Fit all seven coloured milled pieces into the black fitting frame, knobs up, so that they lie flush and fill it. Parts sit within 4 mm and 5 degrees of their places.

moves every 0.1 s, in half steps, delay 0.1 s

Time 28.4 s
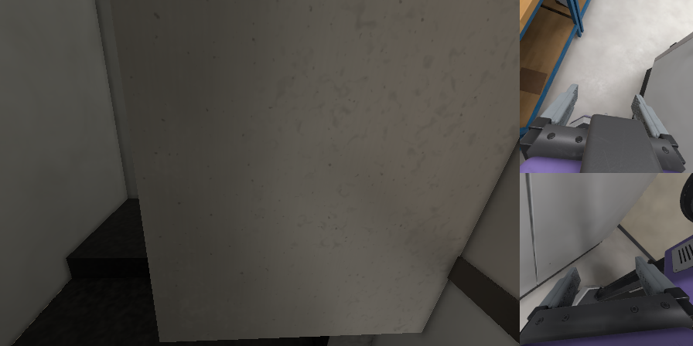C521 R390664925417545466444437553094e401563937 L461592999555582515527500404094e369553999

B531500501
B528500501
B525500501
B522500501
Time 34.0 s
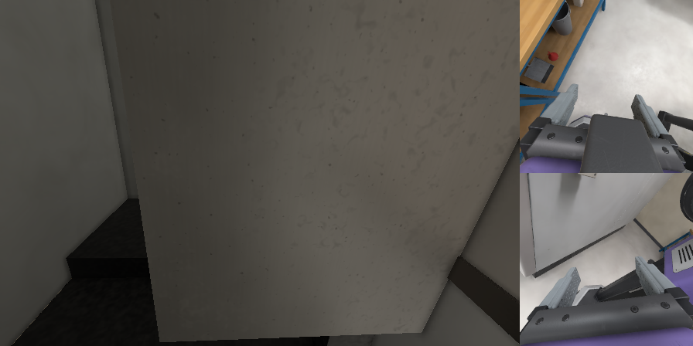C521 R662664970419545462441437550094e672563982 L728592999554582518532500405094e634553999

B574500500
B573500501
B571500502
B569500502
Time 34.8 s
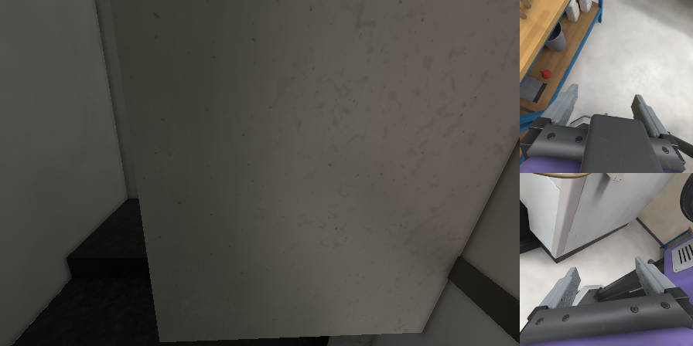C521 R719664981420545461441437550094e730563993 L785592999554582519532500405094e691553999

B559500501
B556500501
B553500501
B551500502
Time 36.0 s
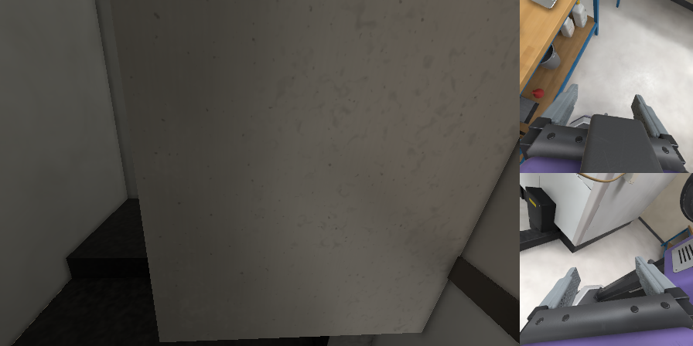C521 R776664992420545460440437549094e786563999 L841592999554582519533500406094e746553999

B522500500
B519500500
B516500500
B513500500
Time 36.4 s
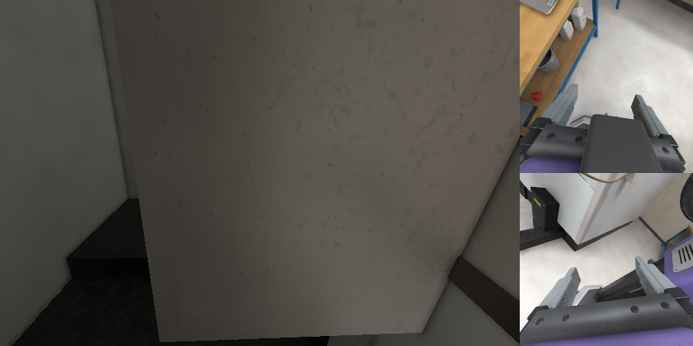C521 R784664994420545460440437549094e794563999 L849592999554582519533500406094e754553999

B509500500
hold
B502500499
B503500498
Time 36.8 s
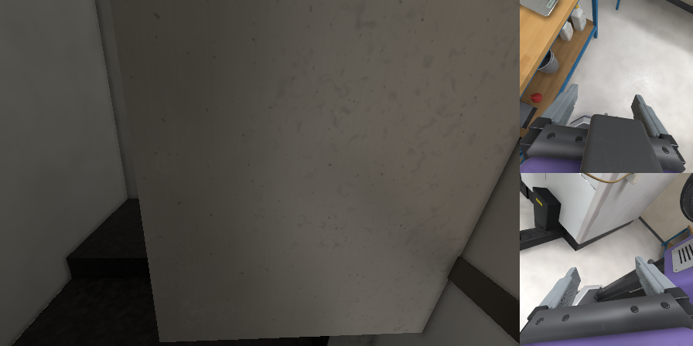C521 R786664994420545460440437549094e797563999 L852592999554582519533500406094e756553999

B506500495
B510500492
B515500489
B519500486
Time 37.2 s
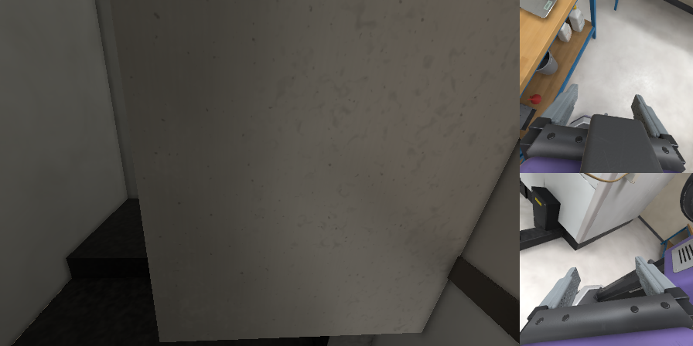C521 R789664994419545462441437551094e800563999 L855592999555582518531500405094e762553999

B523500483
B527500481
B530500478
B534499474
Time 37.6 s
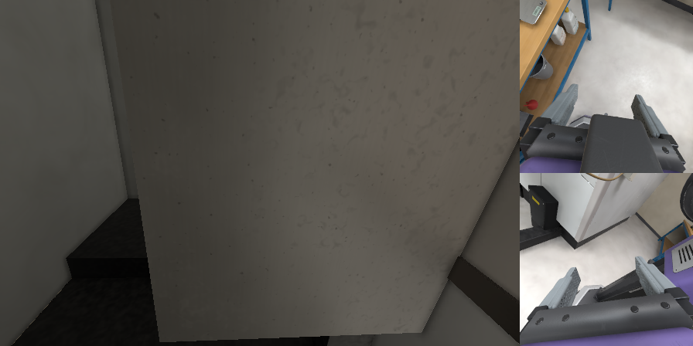C521 R796664992417545466444437554094e808563999 L867592999555582515526500404094e776553999

B538499471
B542499470
L503502497 B545499469
R500500500 B549499465
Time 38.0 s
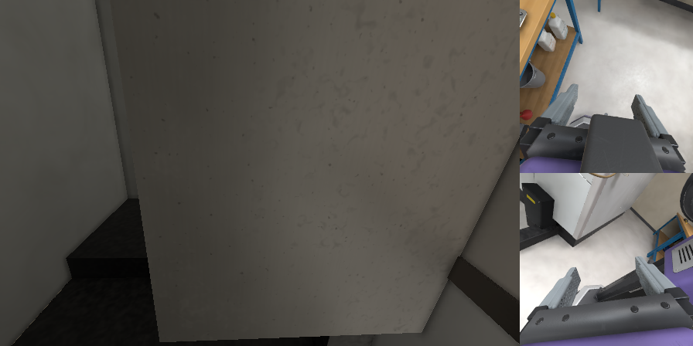C521 R807664989415545473449437558094e820563999 L885592999557582510518500402094e798553999

B552498462
B555498460
B558498459
B560498457
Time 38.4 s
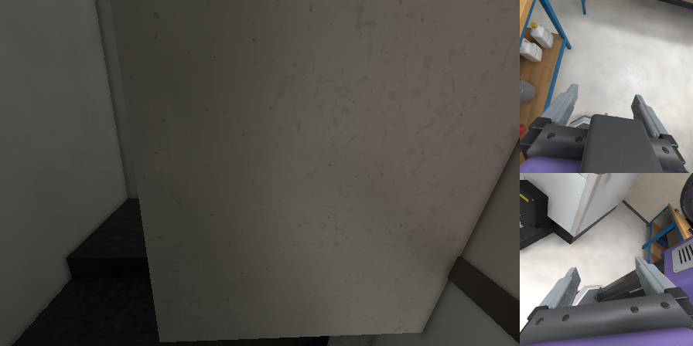C521 R821664983412545483455437564094e835563993 L908592999557582504507500400094e828553999

B563497454
B566497453
B568497452
B570497450
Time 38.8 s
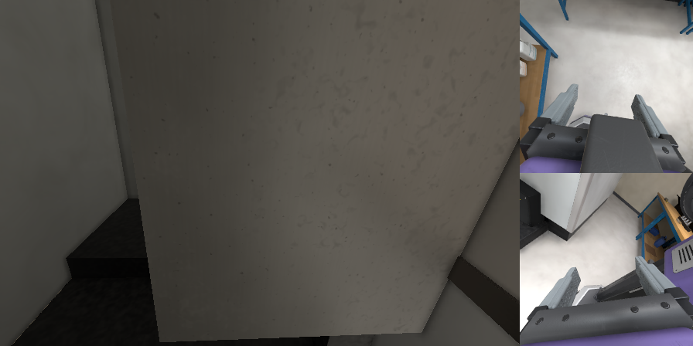C521 R838664975411545495465437569094e853563982 L932592999557582496493500400094e862553999

B572496449
B573496448
B575496447
B576496447
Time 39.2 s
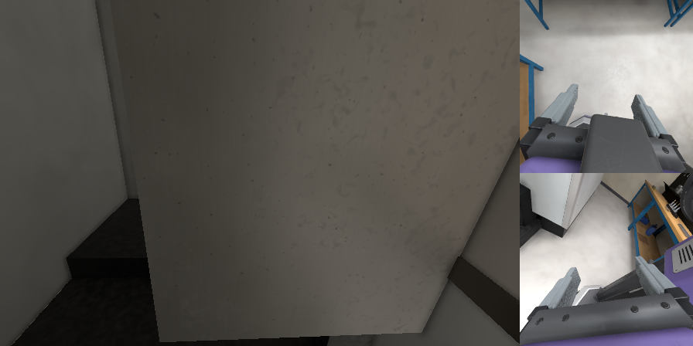C521 R854664962411545509476437574094e870563967 L956592999556582487478500403094e898553999

B577496445
L500500497 B578496445
B579496444
B579496444
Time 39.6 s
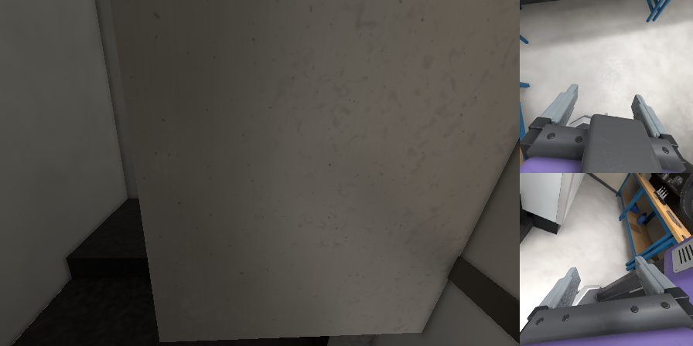C521 R870664946414545523488437577094e886563948 L976592967553582478462500407094e934553999

B579495443
B579495443
B579495445
B579496446
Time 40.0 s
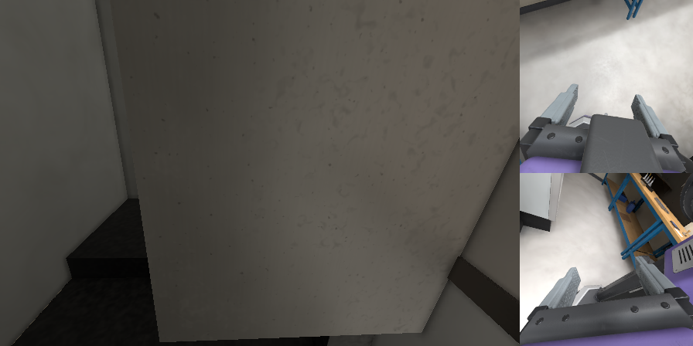C521 R884664925420545539503437578094e899563927 L992592925548582469445500416094e965553999

B578496446
B577496445
B576496446
B575496447
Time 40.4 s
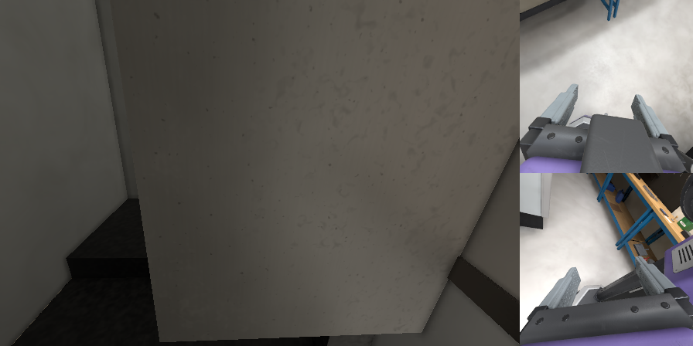C521 R892664907426545550514437577094e908563904 L999592892543582462434500425094e990553995

B573496448
B571496449
B570496451
B568496453
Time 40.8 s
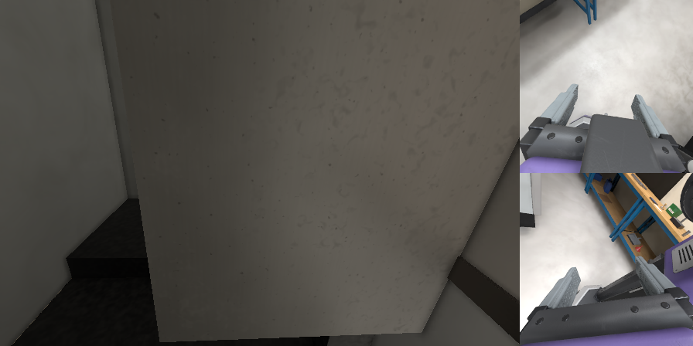C521 R897664887435545561525437573094e913563882 L999592856537582456423500436094e999553960

B565497455
B562497458
B560497459
B557497460
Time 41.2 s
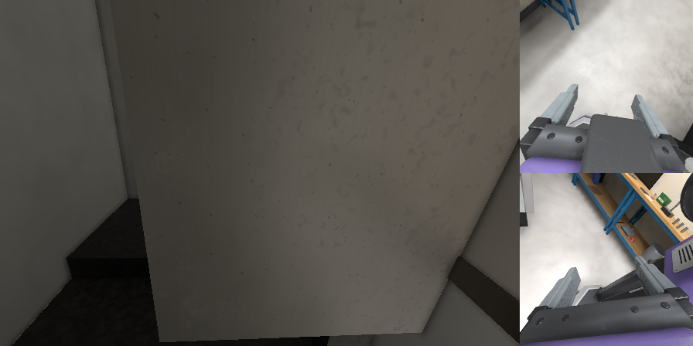C521 R900664869443545569535437569094e914563862 L999592824531582452415500447094e999553926

B554498464
B551498467
L500498503 B548498468
B545498470
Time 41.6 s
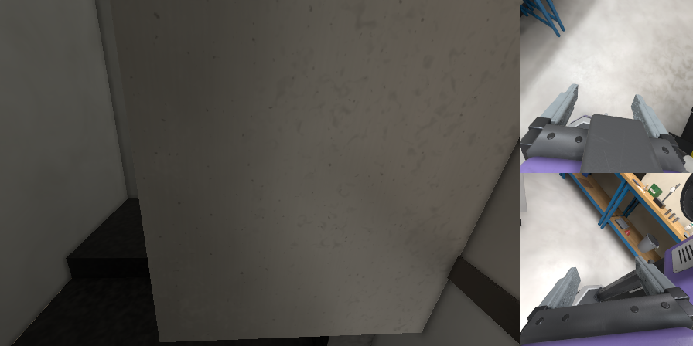C521 R900664854451545575542437565094e913563845 L993592799525582448410500456094e999553898

B541499474
B538499477
B534499479
B530499481
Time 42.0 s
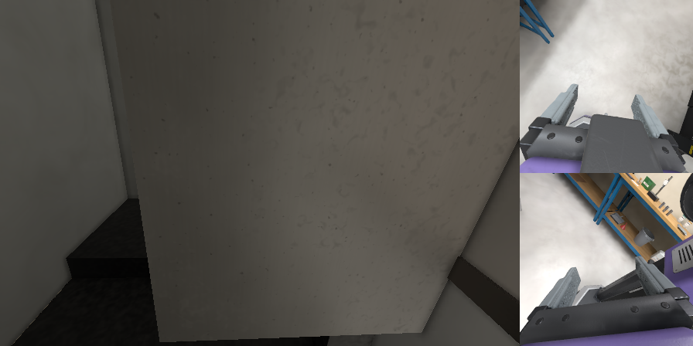C521 R899664843458545579548437561094e912563833 L987592780521582447407500464094e999553877

R500500500 L503500503 B526500485
L501498504 B522500488
B518500489
B514500490
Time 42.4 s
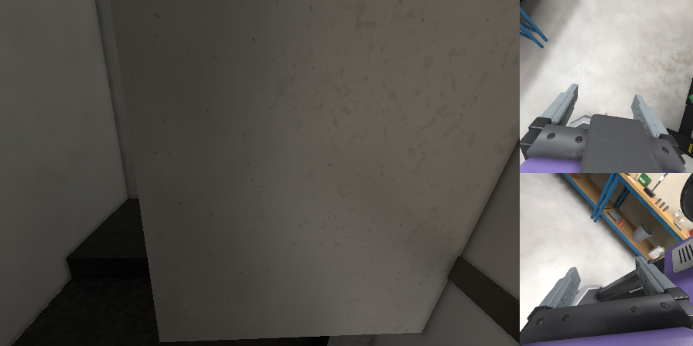C521 R898664836461545580550437559094e911563826 L984592770519582446405500468094e999553864

B510500492
B506500495
hold
hold
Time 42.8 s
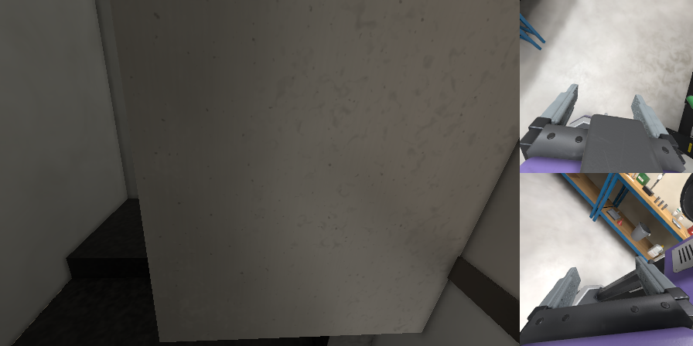C521 R898664834462545581551437559094e910563823 L983592767518582446405500469094e999553861

hold
hold
hold
hold
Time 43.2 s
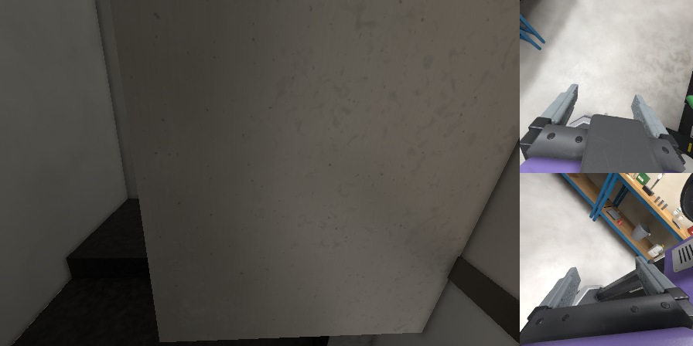C521 R898664834462545581551437559094e910563823 L983592767518582445405500469094e999553861

hold
hold
hold
B502500500
B505500500
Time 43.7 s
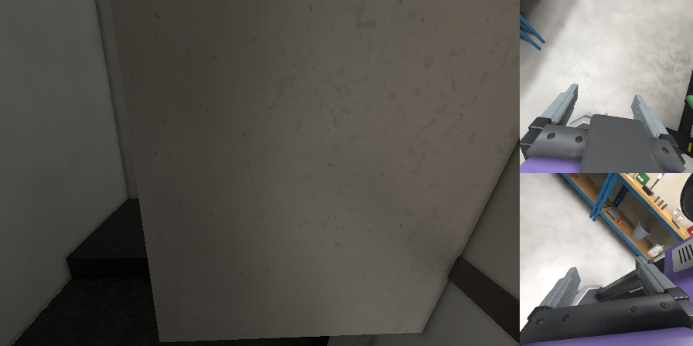C521 R898664834462545581551437559094e910563823 L983592767518582445405500469094e999553860

B509500499
B513500499
B517500499
B520500499
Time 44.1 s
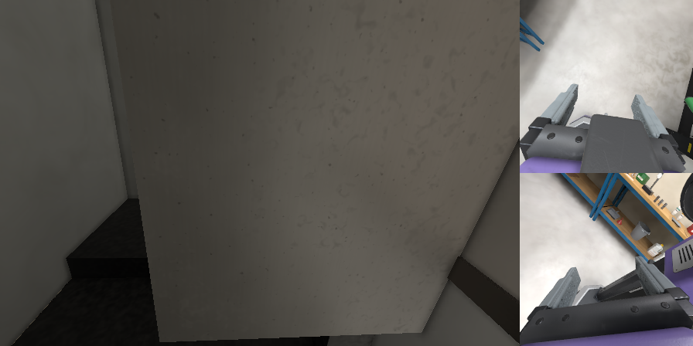C521 R898664830463545581551437558094e911563819 L983592762517582445405500470094e999553855

B523500498
B526500498
B530500497
B533500497
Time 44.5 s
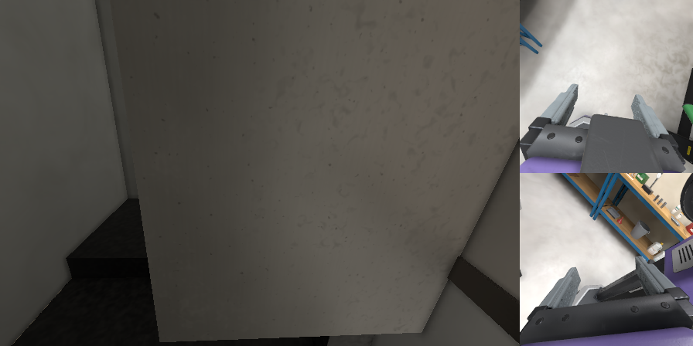C521 R899664820464545582552437558094e912563809 L983592751517582445404500471094e999553844

B536500496
B539500495
B543500494
B546500493
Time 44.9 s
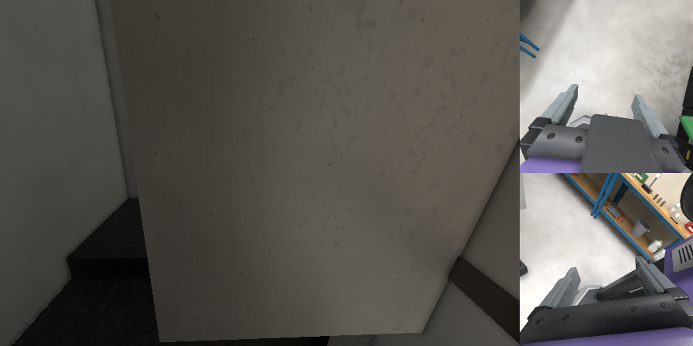C521 R901664805465545582553437557094e913563793 L984592735516582445404500472094e999553827

B548500493
B551500492
B554500492
B556500491
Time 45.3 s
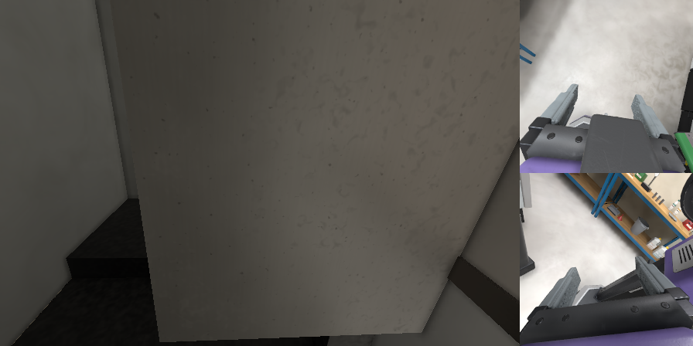C521 R902664785466545583554437556094e914563773 L984592713515582444403500474094e999553805

B559500491
B561499491
B564499490
B565499491
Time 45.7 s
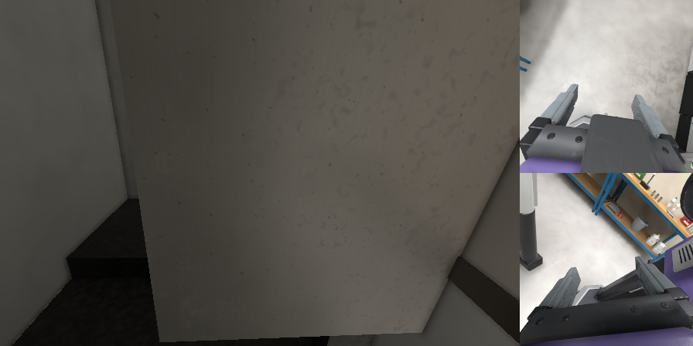C521 R904664762469545584556437554094e915563750 L983592688513582444403500477094e999553778

B568500492
B569500491
B571499489
B573499488
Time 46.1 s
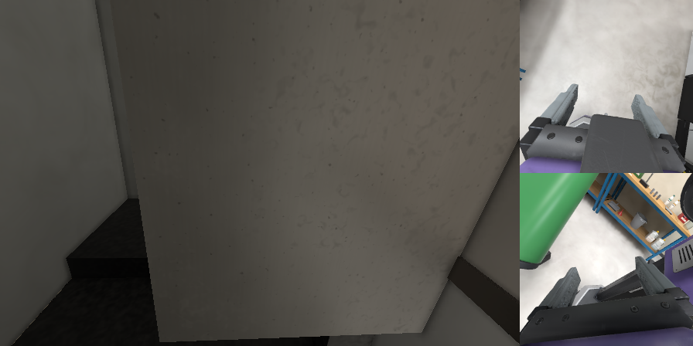C521 R905664735471545585557437553094e916563723 L982592659512582444402500480094e999553747

B574499490
B575499491
B576499489
B578499490
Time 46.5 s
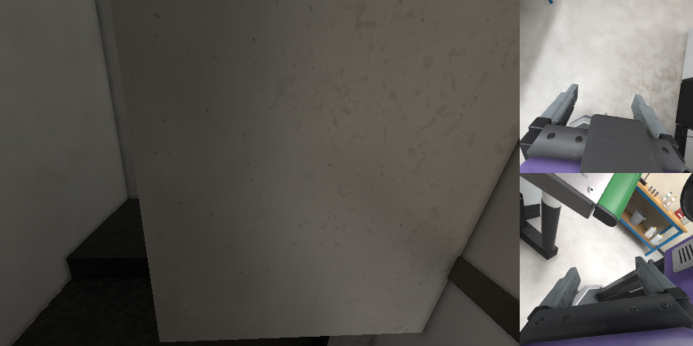C521 R904664706474545585559437551094e915563693 L979592627510582443402500483094e999553714

B579499489
B579499489
B579499489
B580499490
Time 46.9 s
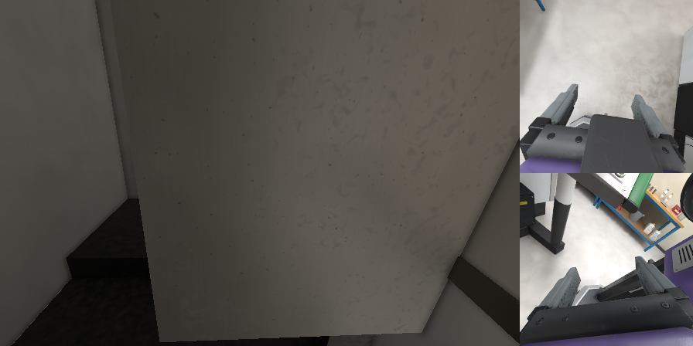C521 R903664675477545586560437549094e914563662 L976592594508582443401500486094e999553679

B580499489
B580499489
B580499489
B580499489
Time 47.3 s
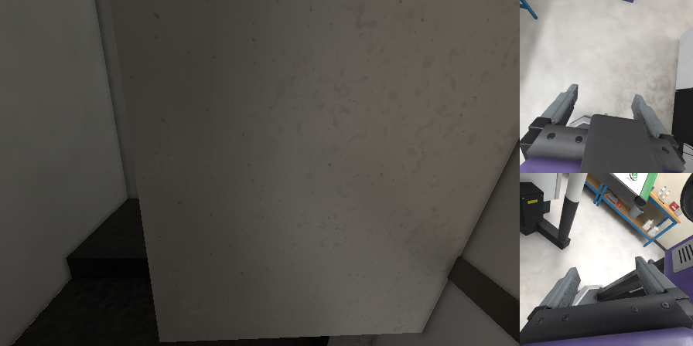C521 R901664644479545587562437547094e911563631 L971592560506582443401500489094e999553643

B579499489
B578499490
B578500490
B577499489
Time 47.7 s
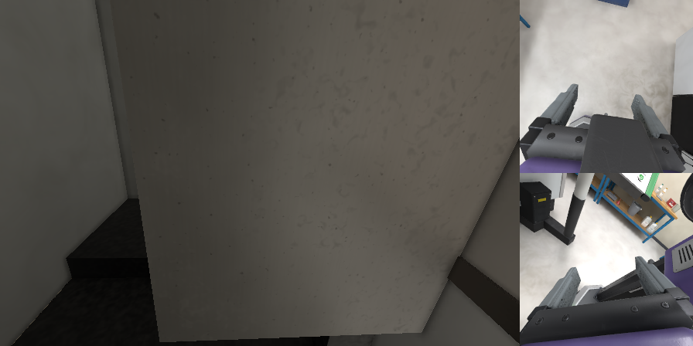C521 R898664613482545588563437545094e908563600 L965592528505582443400500492094e999553609

B576499488
B574499489
B573500491
B572499490
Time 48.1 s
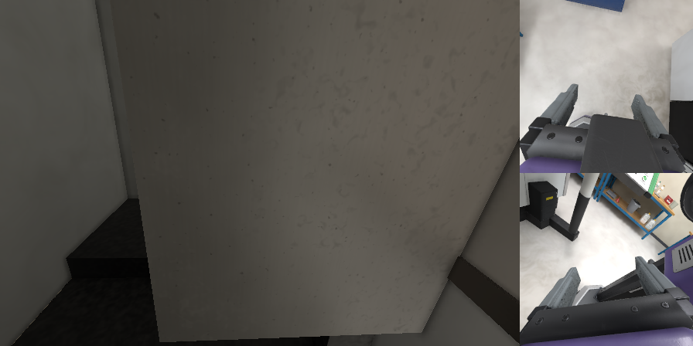C521 R894664584485545588565437543094e904563571 L959592497503582443400500495094e999553576

B570499489
B568499490
B566500492
B565500492
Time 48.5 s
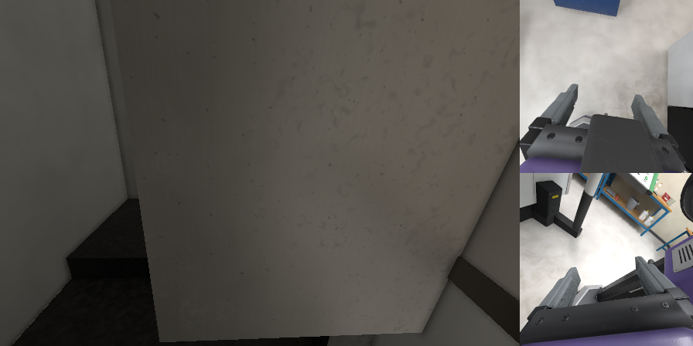C521 R890664558487545588566437541094e899563544 L952592469501582443400500498094e999553545

B562500491
B560499490
B557499491
B555500492
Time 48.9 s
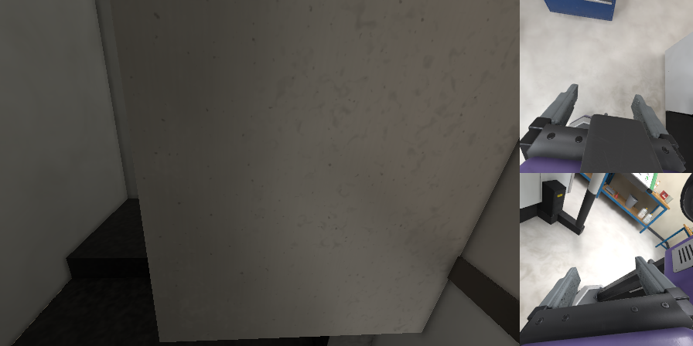C521 R886664535490545589567437539094e894563521 L945592444499582443400500501094e999553519

B552500494
B550500493
B547500492
B544500493
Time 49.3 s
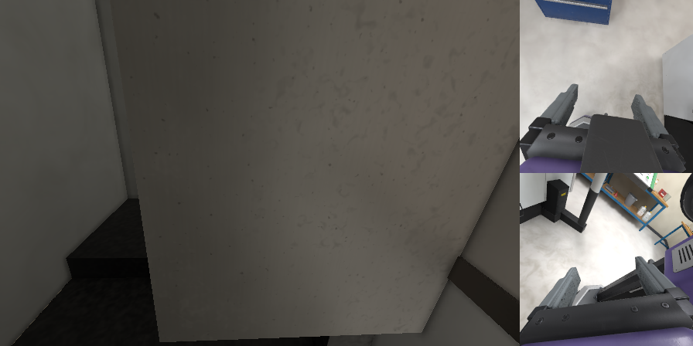C521 R882664515491545589568437538094e890563501 L939592423498582443400500503094e999553497

B540500493
B537500494
B534500495
B531500496
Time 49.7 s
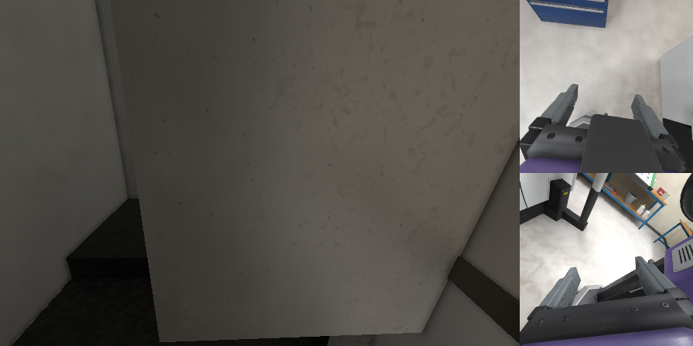C521 R878664501493545589568437537094e886563487 L934592408497582443400500504094e999553481

B528500496
B525500496
B521500496
B517500497
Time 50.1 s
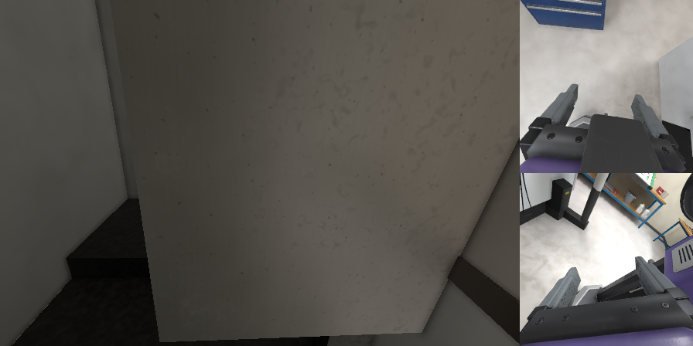C521 R876664491494545589569437536094e884563477 L931592398497582443400500505094e999553470

B514500498
B511500498
B507500499
hold
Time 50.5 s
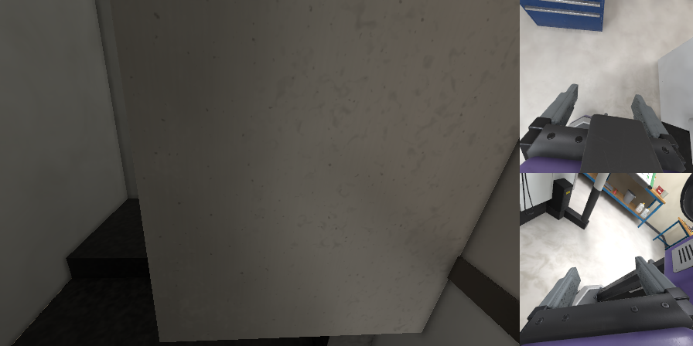C521 R875664487494545589569437536094e883563473 L929592393497582443400500506094e999553465

B502500500
B504500499
B507500499
B510500499
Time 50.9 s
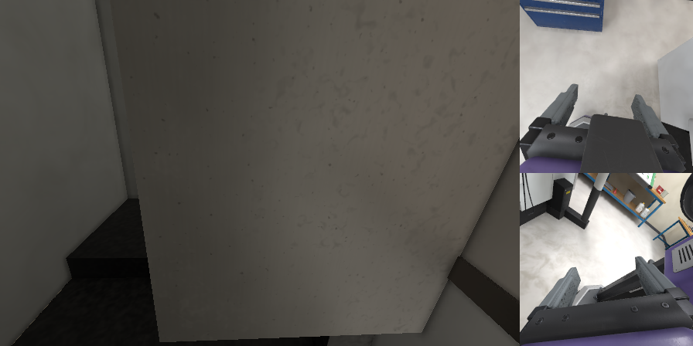C521 R875664486494545589569437536094e882563471 L929592393496582443400500506094e999553463

B514500499
B518500498
B521500498
B524500498
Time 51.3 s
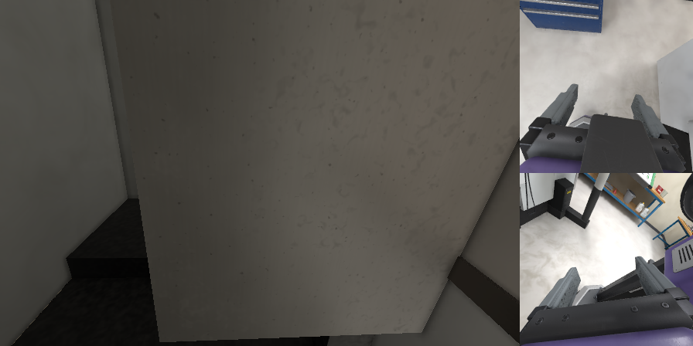C521 R873664480495545589569437536094e880563465 L927592386496582443400500507094e999553456

B528500498
B532500497
B535500497
B537500496
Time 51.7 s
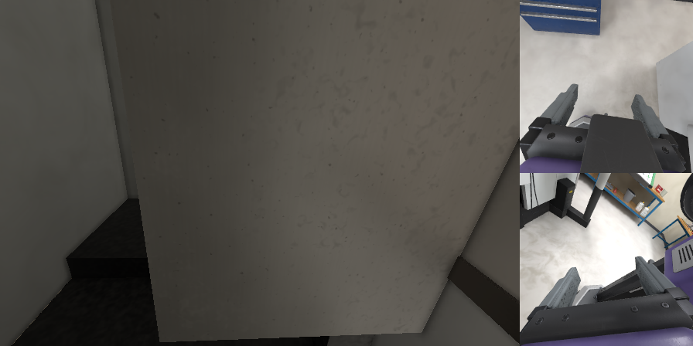C521 R870664468495545589569437535094e877563453 L923592373496582443400500507094e999553443

B540500496
B544500496
B547500496
B549499495
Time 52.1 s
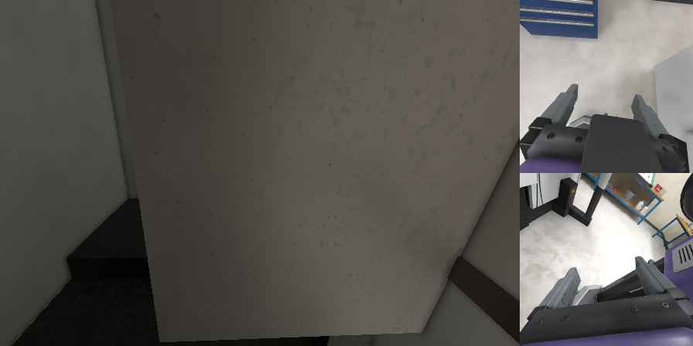C521 R866664451496545589570437535094e873563436 L918592356495582443400500508094e995553425

B552499495
B555500496
B557500497
B559499494
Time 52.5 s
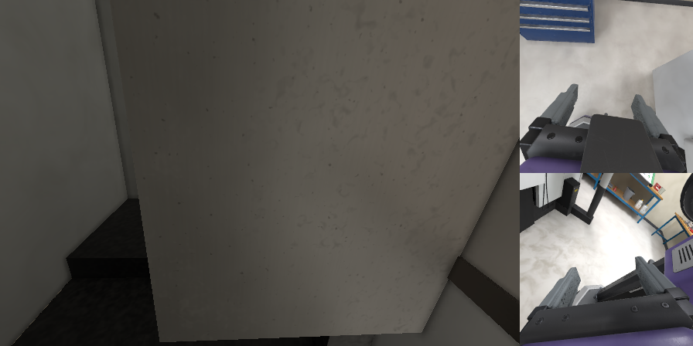C521 R860664430498545589570437533094e867563415 L911592335494582443400500510094e989553403

B562499493
B564500495
B566500496
B568500494
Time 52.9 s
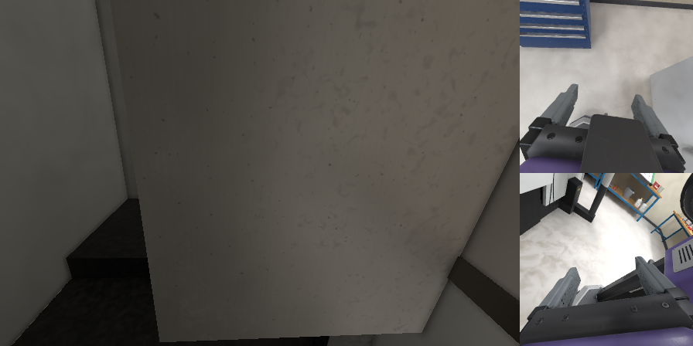C521 R853664406499545589571437532094e860563391 L902592309493582443401500511094e982553376

B570499493
B572499493
B573499494
B575500495
